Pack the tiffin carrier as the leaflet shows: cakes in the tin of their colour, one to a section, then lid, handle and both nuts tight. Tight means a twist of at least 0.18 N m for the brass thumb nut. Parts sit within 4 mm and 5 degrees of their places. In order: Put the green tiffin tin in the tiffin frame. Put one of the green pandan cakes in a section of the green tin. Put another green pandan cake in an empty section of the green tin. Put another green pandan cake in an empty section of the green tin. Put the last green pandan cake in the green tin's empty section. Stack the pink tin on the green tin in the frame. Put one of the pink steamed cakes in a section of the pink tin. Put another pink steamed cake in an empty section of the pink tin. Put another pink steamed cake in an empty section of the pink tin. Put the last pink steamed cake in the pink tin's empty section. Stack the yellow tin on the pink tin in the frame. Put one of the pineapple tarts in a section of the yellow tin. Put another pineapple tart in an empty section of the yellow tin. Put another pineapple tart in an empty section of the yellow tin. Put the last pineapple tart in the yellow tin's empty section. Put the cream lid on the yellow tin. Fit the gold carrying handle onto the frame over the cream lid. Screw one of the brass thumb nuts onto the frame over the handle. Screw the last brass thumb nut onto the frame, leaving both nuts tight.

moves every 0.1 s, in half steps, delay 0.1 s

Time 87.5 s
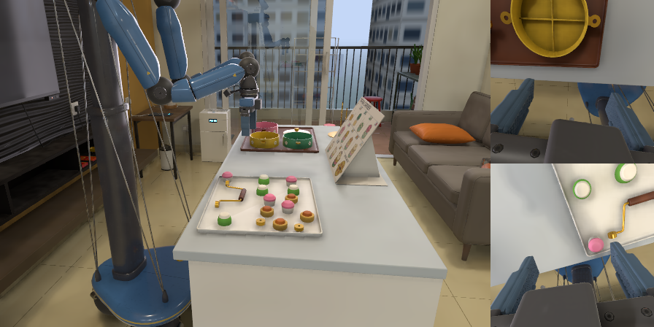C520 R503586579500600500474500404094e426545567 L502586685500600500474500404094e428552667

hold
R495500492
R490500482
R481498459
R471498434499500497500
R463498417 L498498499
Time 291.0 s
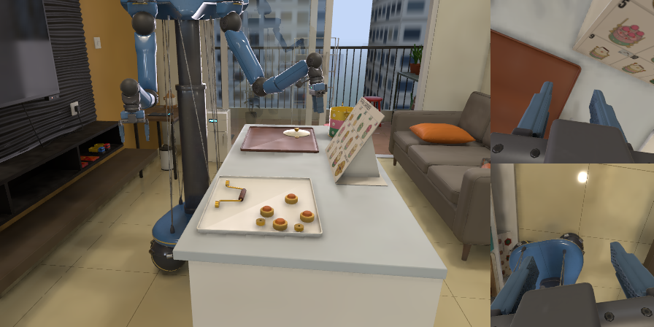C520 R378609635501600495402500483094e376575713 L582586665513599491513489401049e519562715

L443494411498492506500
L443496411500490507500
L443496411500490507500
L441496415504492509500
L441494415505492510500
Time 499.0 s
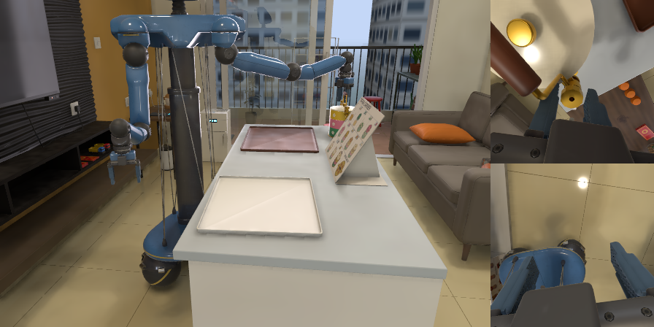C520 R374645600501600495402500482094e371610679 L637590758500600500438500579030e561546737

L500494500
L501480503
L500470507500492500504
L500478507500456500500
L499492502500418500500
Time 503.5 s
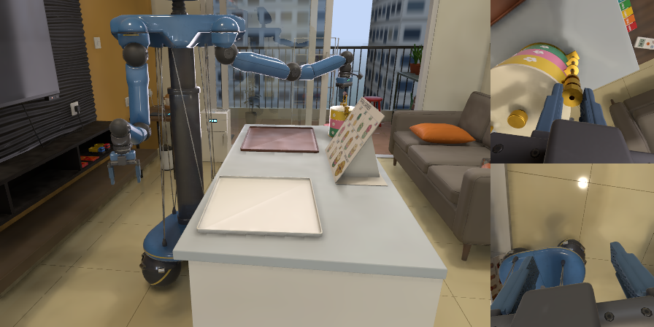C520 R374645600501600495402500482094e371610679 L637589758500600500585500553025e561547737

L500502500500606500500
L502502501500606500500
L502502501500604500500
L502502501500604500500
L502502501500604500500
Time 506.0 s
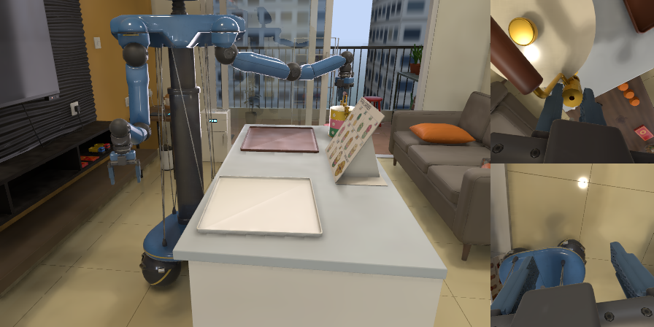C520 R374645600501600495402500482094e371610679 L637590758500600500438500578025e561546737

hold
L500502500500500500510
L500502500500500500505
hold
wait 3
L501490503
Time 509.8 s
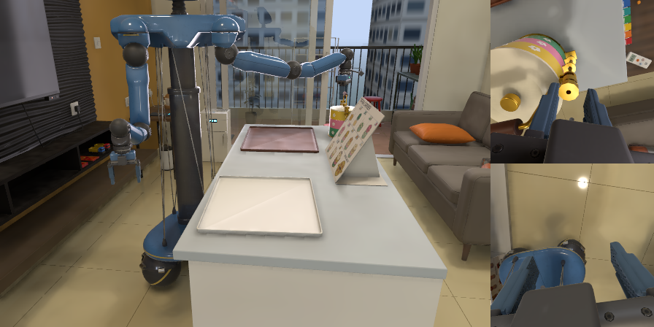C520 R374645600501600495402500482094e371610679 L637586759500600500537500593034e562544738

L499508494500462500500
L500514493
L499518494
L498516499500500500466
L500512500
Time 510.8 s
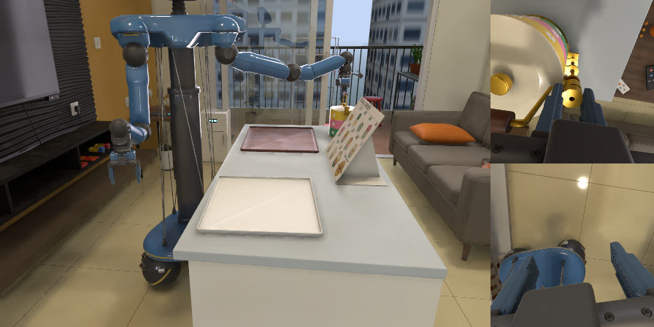C520 R374645600501600495402500482094e371610679 L637590758500600500525500597025e561547737

L500500500500606500500
L501500498501606498500
L501500498501608498500
L500500500500608500500
L502500501500608500500
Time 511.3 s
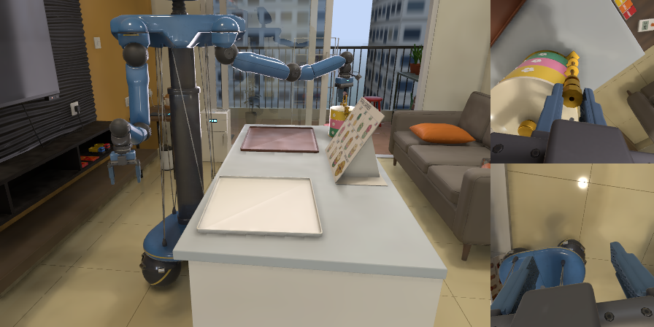C520 R374645600501600495402500482094e371610679 L637590758500600500595500531025e561547737

L500500500498608499500
L500500500499606497500
L500500500501606498500
L501500498500608500500
L501500498500608500500
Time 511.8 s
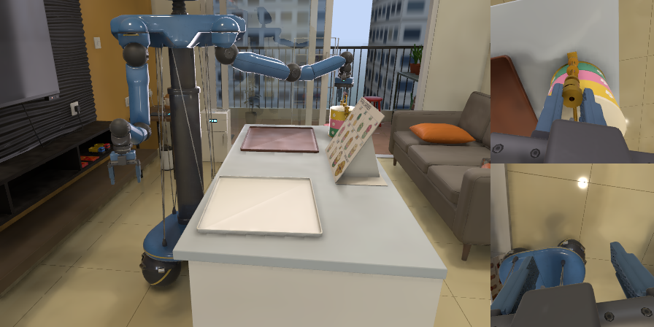C520 R374645600501600495402500482094e371610679 L637590758500600500576500435025e561547737

L500500500498608499500
L500500500498606499500
L500500500500608500500
L500500500500608500500
L500500500501608498500
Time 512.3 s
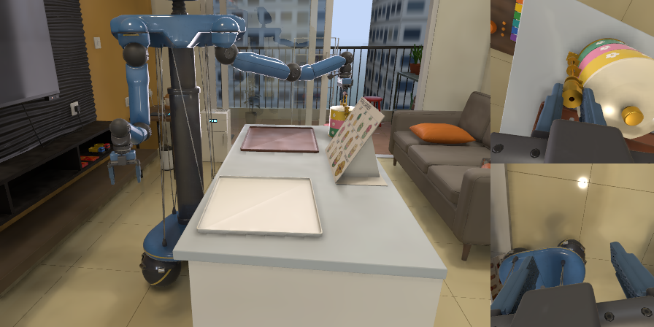C520 R374645600501600495402500482094e371610679 L637590758500600500485500401025e561546737

L500500500499608497500
L500500500500608500500
L500500500500608500500
L500500500500610500500
L500500500500612500500
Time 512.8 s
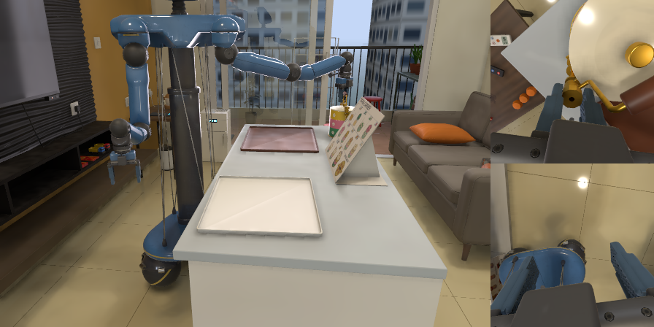C520 R374645600501600495402500482094e371610679 L637590758500600500409500459027e561547737

L500500500501612498500
L500500500501586498500
L502500501500540500500
hold
L502500501500504500500
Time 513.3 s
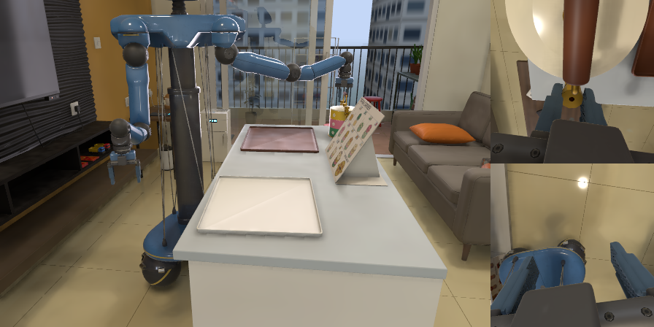C520 R374645600501600495402500482094e371610679 L637590758500600500404500527025e561547737

hold
hold
L500500500500542500500
L500500500500574500500
L500500500500556500500
hold
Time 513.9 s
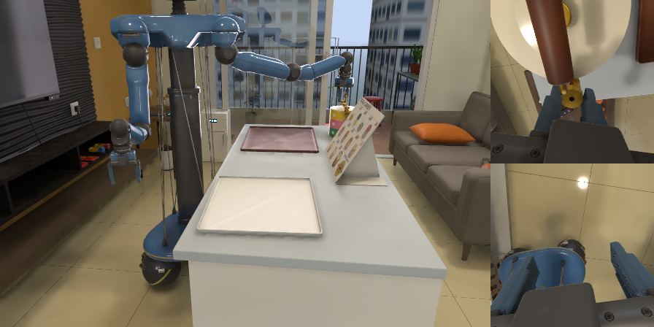C520 R374645600501600495402500482094e371610679 L637590758500600500417500555027e561547737

hold
hold
L500500500498502499510
L500500500498502499504
hold
hold
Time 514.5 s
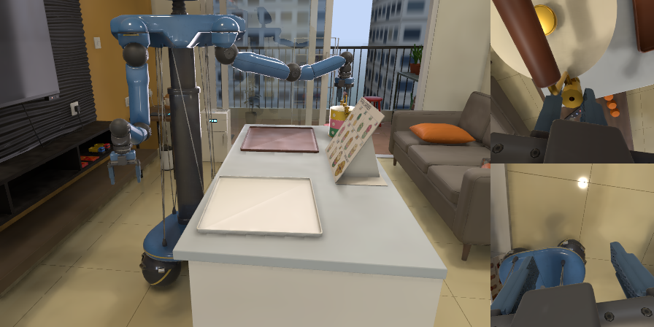C520 R374645600501600495402500482094e371610679 L637590758500600499419500559027e561547737

hold
hold
hold
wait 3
L500494500
L501484503
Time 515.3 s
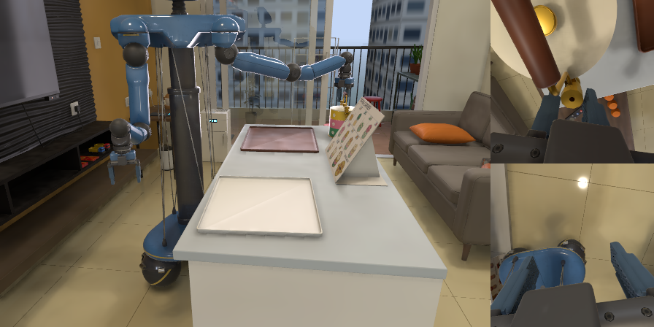C520 R374645600501600495402500482094e371610679 L637590758500600499419501559031e561547737

L501476503
L500472504
L501478503
hold
hold
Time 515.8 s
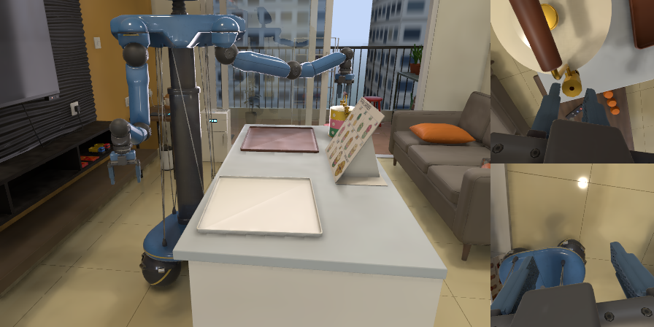C520 R374645600501600495402500482094e371610679 L637585758500600499419501559031e562544738

L500500500
hold
R500496500 L499496502
R500484500e500486500 L499484502e500486500
R500470500e500468500 L500468500e500470500
R500458500e500458500 L500456500e501458498
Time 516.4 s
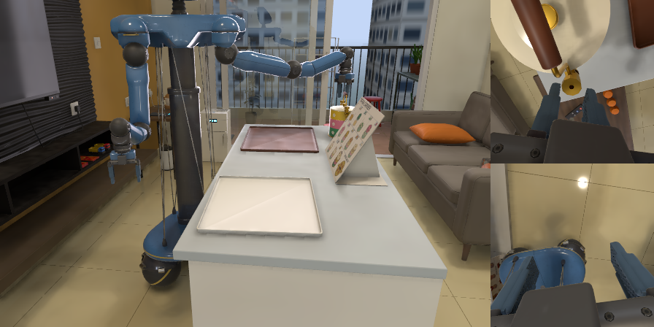C520 R374642600501600495402500482094e371607679 L637582759500600499419501559031e562540738

R499448502e499458497 L498448499e501454498
R500448500e499458497 L500448500e501456498
R498458499e501460498 L500458500e501458498
R500462500e500460500 L500464500e500462500
R500462500e500460500 L500462500e500462500
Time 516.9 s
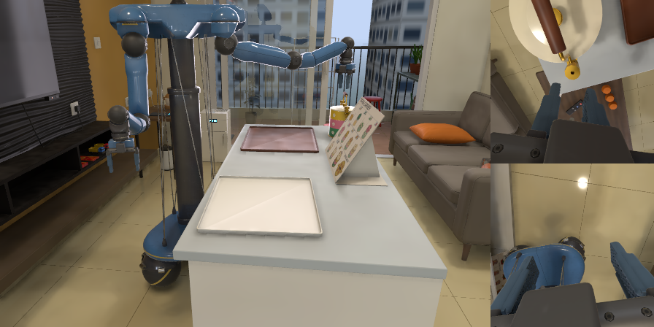C520 R374629600501600495402500482094e371596678 L637569758500600499419501559031e562528738

R500462500e500460500 L500462500e500462500
R500460500e500460500 L500460500e500462500
R500464500e499460502 L499464502e500464500
R500474500e500462504 L500472500e498468499
Re500478504 L500488500
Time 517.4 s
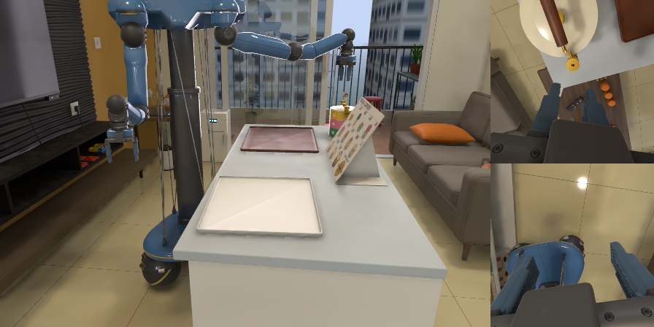C520 R374619600501600495402500482094e371585679 L637559759500600499419501559031e562518738

hold
hold
R500496500
hold
L498498499501500498506
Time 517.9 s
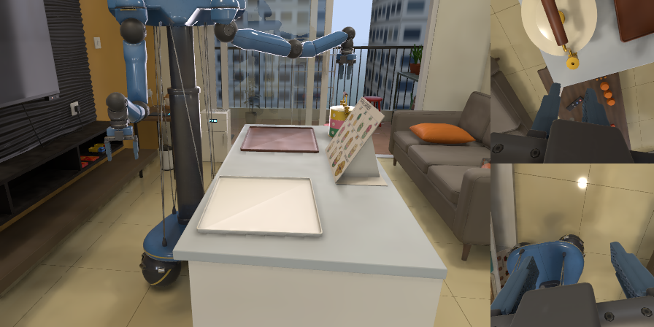C520 R374619600501600495402500482094e371584679 L637559758500600499419501559031e562518738

L499500490503496495500
L500506478504490490500
L499512461502484489500
L495516445500476488500
L496516431499472487500
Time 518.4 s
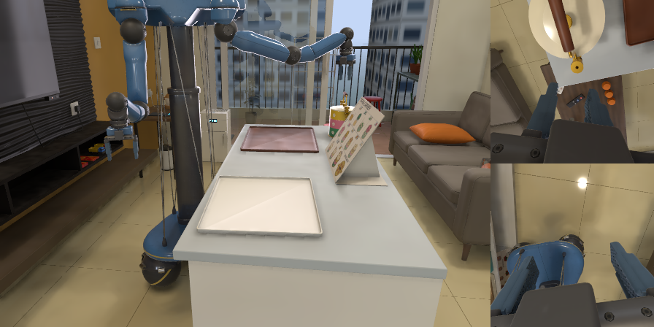C520 R374618600501600495402500482094e371584679 L637560752507600502414506551037e558531732

L495518426498470489500
L495520423495468490500
L492522424494468491500
L492520426494468494500
L495520430492470497500
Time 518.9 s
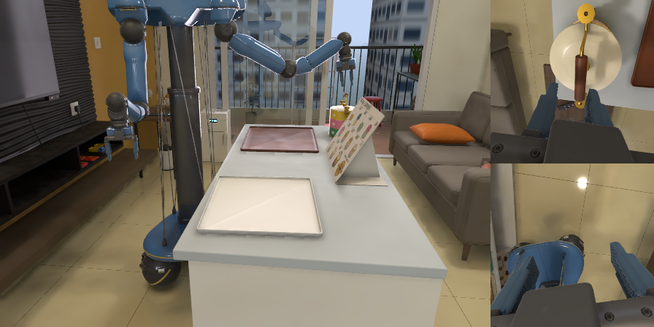C520 R374619600501600495402500482094e371584679 L634566732517599502404516523037e553544721

L495522437493470500500
L491526447492470505500
L492530457493472507500
L494538465495474511500
L494548472495476511500
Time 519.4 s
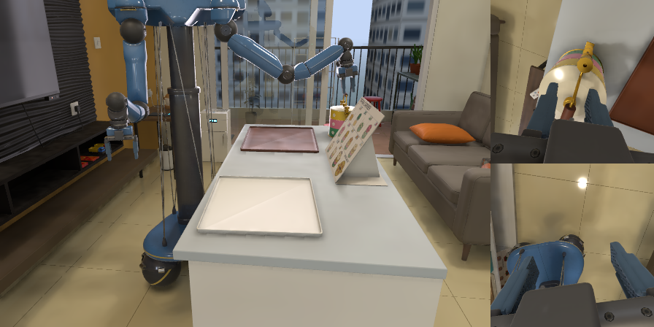C520 R374619600501600495402500482094e371584679 L632573717514599500401514495037e551547715

L494552480497478512500
L494544487498482515500
L496528495498482515500
L497512501498454511500
L499502502500422504500
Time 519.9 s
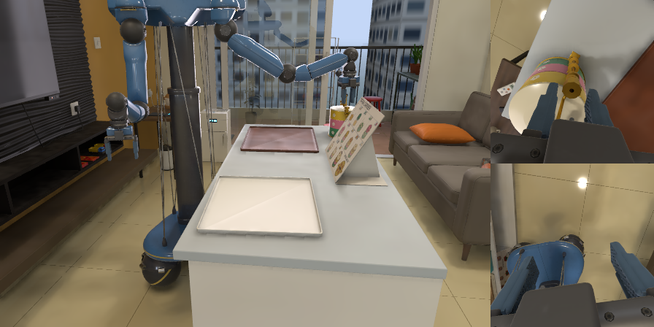C520 R374619600501600495402500482094e371584679 L631584713501600500404500472037e553544713

L500498500500406500500
L498498499500402500500
L498500499500404500500
L500500500500404500500
L500500500500402500500
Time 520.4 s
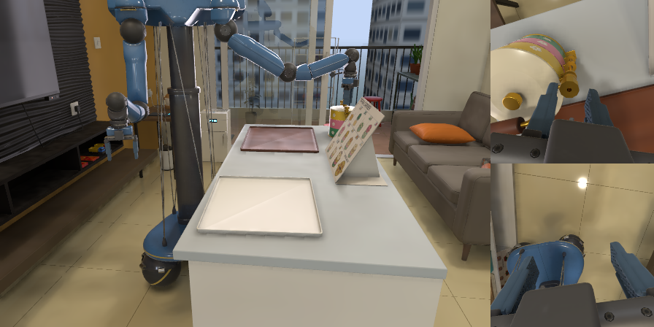C520 R374619600501600495402500482094e371584679 L631584713500600500461500408037e553545713

L500498500500402500500
L500498500500404500500
L500498500500404500500
L500500500500404500500
L500500500500404500500
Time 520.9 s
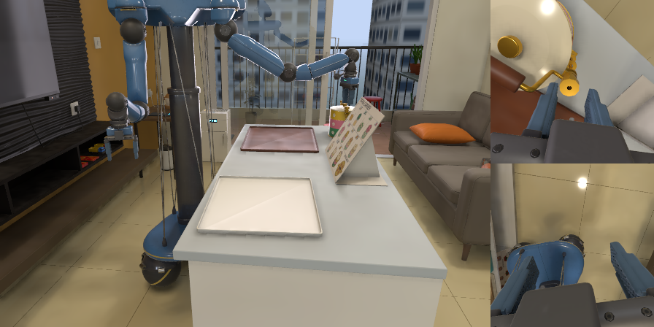C520 R374619600501600495402500482094e371584679 L631584713500600500550500413037e553544713

L499500502500404500500
L499500502498402499500
L500500500498402499500
L500498500499410502500
L500498500499444502500
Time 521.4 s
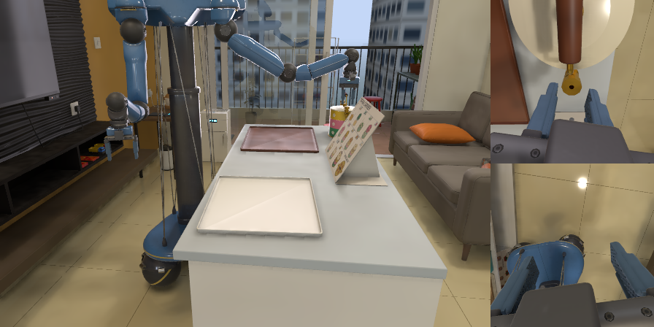C520 R374619600501600495402500482094e371584679 L631584713500600500599500486037e553544713

L500500500500480500500
hold
hold
L500510504
L500522507
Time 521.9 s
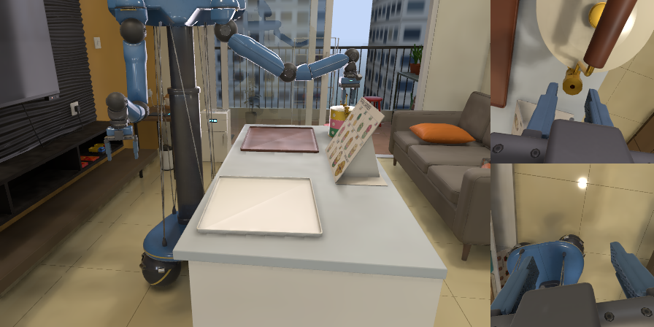C520 R374619600501600495402500482094e371584679 L631585713500600500600500503037e553545713

L500526504
L499524502
L499514502
hold
hold
